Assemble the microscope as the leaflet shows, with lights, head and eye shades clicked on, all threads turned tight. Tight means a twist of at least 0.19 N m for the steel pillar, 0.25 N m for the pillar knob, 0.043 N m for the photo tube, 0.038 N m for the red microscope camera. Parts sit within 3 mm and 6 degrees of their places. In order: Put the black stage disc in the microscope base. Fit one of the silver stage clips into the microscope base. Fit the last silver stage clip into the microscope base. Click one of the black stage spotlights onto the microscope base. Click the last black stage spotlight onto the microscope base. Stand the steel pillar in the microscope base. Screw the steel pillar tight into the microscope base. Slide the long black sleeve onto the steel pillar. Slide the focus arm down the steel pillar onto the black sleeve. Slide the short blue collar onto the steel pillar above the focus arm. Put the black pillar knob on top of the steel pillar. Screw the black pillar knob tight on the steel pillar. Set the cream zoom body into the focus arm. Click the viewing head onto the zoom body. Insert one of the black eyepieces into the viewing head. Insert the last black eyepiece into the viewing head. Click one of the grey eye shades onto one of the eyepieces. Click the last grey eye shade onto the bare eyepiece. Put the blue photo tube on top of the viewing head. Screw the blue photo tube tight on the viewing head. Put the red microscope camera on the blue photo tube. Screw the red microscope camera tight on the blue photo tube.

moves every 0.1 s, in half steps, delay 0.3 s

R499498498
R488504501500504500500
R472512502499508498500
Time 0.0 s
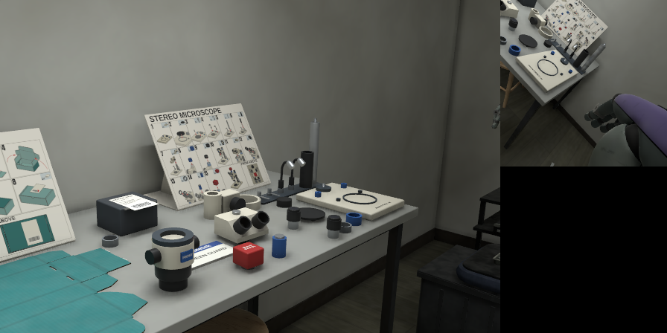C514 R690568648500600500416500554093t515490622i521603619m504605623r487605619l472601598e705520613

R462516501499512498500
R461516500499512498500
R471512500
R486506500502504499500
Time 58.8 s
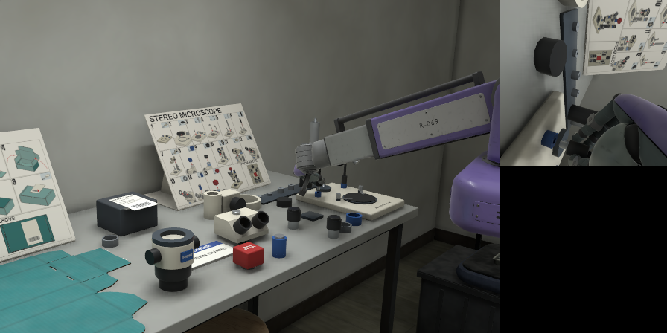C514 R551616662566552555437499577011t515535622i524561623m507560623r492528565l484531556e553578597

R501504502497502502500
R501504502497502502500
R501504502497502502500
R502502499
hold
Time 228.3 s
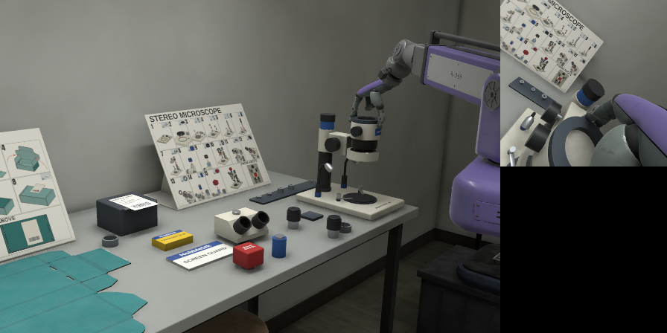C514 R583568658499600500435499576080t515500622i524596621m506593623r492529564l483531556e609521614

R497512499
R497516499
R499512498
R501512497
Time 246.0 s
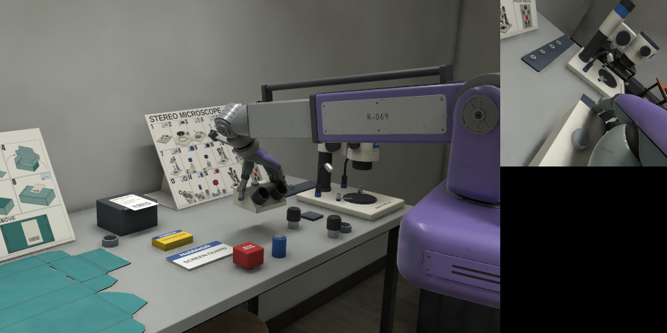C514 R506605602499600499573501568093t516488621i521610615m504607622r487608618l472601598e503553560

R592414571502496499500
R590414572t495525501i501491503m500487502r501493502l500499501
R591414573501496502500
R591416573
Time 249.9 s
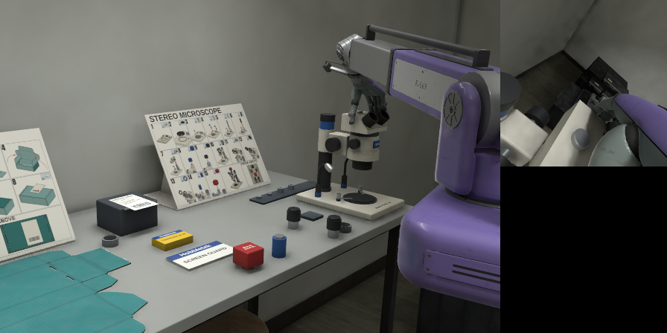C514 R581567660499600498568502573093t515489621i521610614m504607622r488607618l472601599e569518613

R499510498t493521501i501491503r501491503l499497501
R499512498
R501516497l499499500
R501518497l499502499
R499522498
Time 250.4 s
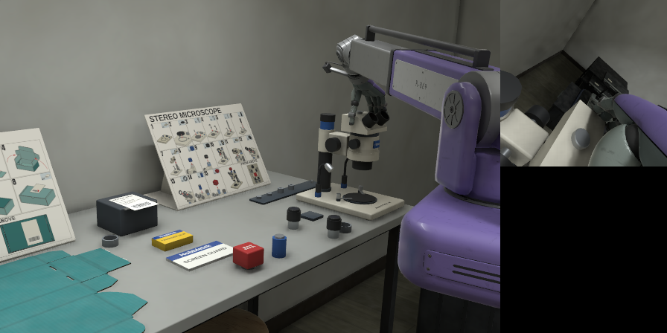C514 R581567660500600498568502573093t515489621i521610614m504607622r488607618l472601599e569519613

R500498500t500527502i499489504m500489502r500495502l500502499
R500496500
hold
hold
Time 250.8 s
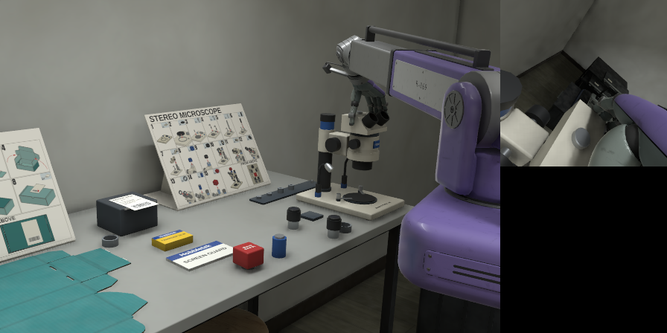C514 R581568660500600498568502573093t515489621i522610614m504607622r488608618l471602598e569519613

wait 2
R501494497
R501490497
Rt498526502r501493502
R501490497500502500500
hold
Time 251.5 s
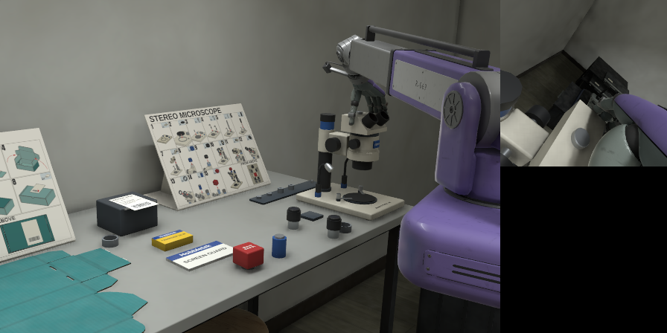C514 R581567660499600498568502573093t516489621i521611614m504607622r487608618l472603597e569518613

Rt497527502i500489504r501496501
R499490496
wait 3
R501490497500498500500
R501490497500496500500
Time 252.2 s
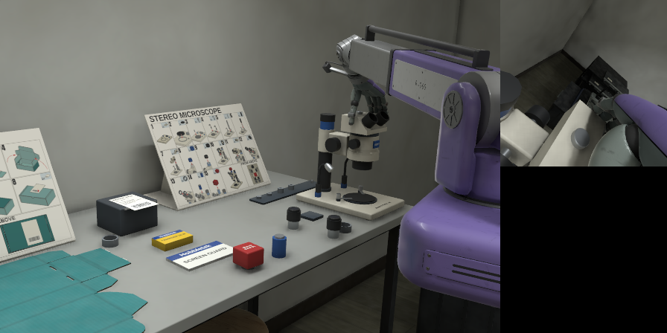C514 R581567660499600498569502573093t516489621i521611615m504607622r488608618l472603597e569518613

R501490497500496500500t496526502r501497501
R501490497500496500500
R501490497500496500500
R501490497500496500500
R502490496500496500500
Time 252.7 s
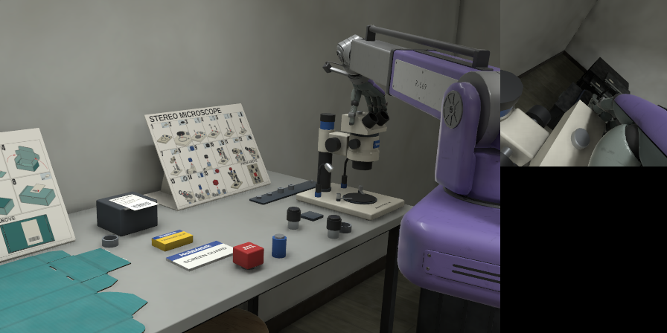C514 R581567660499600498567502574093t515489621i521611615m504607622r488608618l472603597e569518612

R501490494500496500500
hold
R501490497
hold
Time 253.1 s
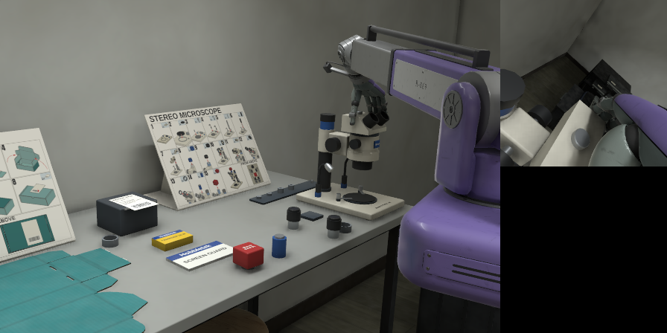C514 R581567660499600498565502576093t515489621i521611615m504608622r488608618l472603597e570518612

hold
R501490497500502500500
hold
R501490497500504500500
Rt499526502i500489503r500496502
hold
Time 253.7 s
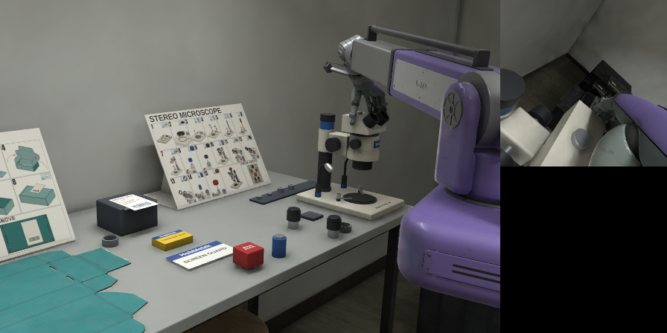C514 R581567660499600498565502576093t514489621i522611615m504607622r488608618l472603597e570518612

Rr500495502
Rr500493502
hold
R501490497500502500500
Rr501496502
hold
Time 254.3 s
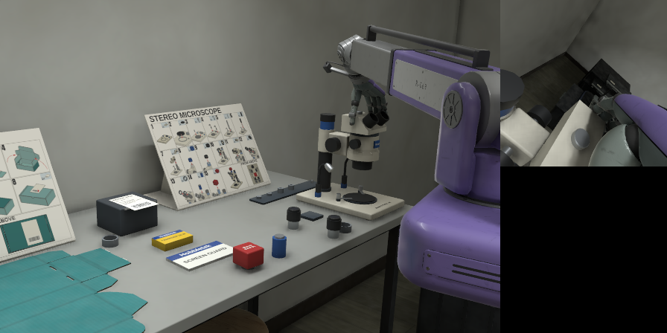C514 R581567660499600498566502575093t515489621i522610614m504607622r487608618l472603597e570518612

hold
R501490497500498500500r500492503
hold
R501490494500496500500
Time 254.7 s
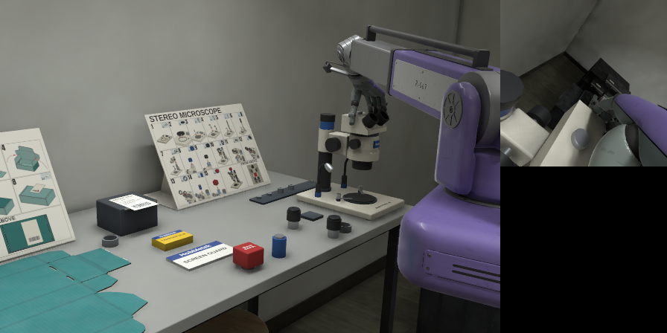C514 R581567660499600498567502574093t515489621i522610614m504607622r487609618l472603597e569518612

hold
hold
hold
R501494497
